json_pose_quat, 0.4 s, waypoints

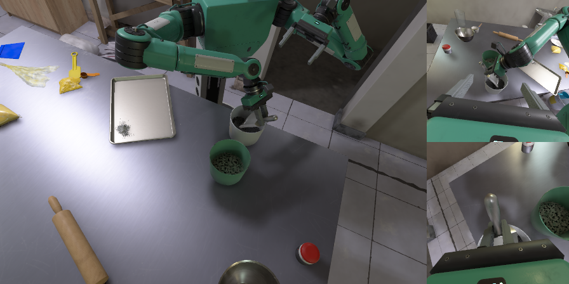R 572 -66 1068, 54 25 -80, 38 -93 -3, 17. L 456 63 1267, 38 -75 -54, -88 -47 4, 110. Camera 1037 -502 1786, -50 25 -83, 34 94 8
{"right": {"position": [0.572, -0.066, 1.068], "rotation": [0.075, -0.933, -0.177, -0.305], "gripper": 0.017}, "left": {"position": [0.456, 0.063, 1.267], "rotation": [0.260, 0.758, -0.443, 0.402], "gripper": 0.110}}

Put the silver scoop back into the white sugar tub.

{"right": {"position": [0.571, -0.066, 1.044], "rotation": [0.067, -0.943, -0.179, -0.272], "gripper": 0.042}, "left": {"position": [0.455, 0.063, 1.267]}}
